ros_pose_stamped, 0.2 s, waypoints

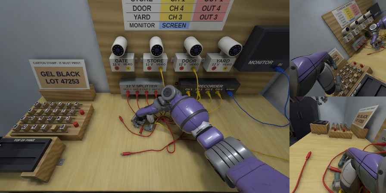R 503 15 0, -43 14 -89, 31 95 0, 12, tips 17 28 107, 17 67 108, 6 43 74, -10 40 66. L 379 459 223, 35 -14 -93, -86 34 -38, 13, tips 17 -27 106, 17 -67 108, 6 -43 74, -10 -40 66. Base. Head 0 43. Camera 177 0 514, 74 0 -68, 0 -100 0
right_pose: {position: {x: 0.5030, y: 0.0145, z: 0.0002}, orientation: {x: -0.155, y: -0.960, z: -0.035, w: 0.230}}
right_gripper: {position: 0.0122}
right_thumb: {thumb_x: 0.0170, thumb_y: 0.0277, thumb_z: 0.1067}
right_index: {index_x: 0.0172, index_y: 0.0669, index_z: 0.1080}
right_middle: {middle_x: 0.0059, middle_y: 0.0430, middle_z: 0.0741}
right_ring: {ring_x: -0.0098, ring_y: 0.0399, ring_z: 0.0656}
left_pose: {position: {x: 0.3790, y: 0.4587, z: 0.2225}, orientation: {x: -0.551, y: 0.812, z: -0.160, w: 0.105}}
left_gripper: {position: 0.0125}
left_thumb: {thumb_x: 0.0171, thumb_y: -0.0275, thumb_z: 0.1062}
left_index: {index_x: 0.0174, index_y: -0.0667, index_z: 0.1079}
left_middle: {middle_x: 0.0064, middle_y: -0.0433, middle_z: 0.0738}
left_ring: {ring_x: -0.0102, ring_y: -0.0402, ring_z: 0.0657}
base: {forward: 0.0000, left: 0.0000, turn_left: 0.000}
head: {pan: -0.001, tilt: 0.742}

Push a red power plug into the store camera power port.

right_pose: {position: {x: 0.5011, y: 0.0155, z: -0.0047}, orientation: {x: -0.155, y: -0.960, z: -0.035, w: 0.229}}
right_gripper: {position: 0.0126}
right_thumb: {thumb_x: 0.0171, thumb_y: 0.0278, thumb_z: 0.1067}
right_index: {index_x: 0.0171, index_y: 0.0673, index_z: 0.1079}
right_middle: {middle_x: 0.0059, middle_y: 0.0431, middle_z: 0.0744}
right_ring: {ring_x: -0.0098, ring_y: 0.0404, ring_z: 0.0650}
left_pose: {position: {x: 0.3790, y: 0.4584, z: 0.2223}, orientation: {x: -0.551, y: 0.812, z: -0.160, w: 0.106}}
left_gripper: {position: 0.0124}
left_thumb: {thumb_x: 0.0171, thumb_y: -0.0274, thumb_z: 0.1062}
left_index: {index_x: 0.0169, index_y: -0.0666, index_z: 0.1077}
left_middle: {middle_x: 0.0064, middle_y: -0.0432, middle_z: 0.0738}
left_ring: {ring_x: -0.0102, ring_y: -0.0402, ring_z: 0.0658}
base: {forward: 0.0001, left: -0.0002, turn_left: 0.000}
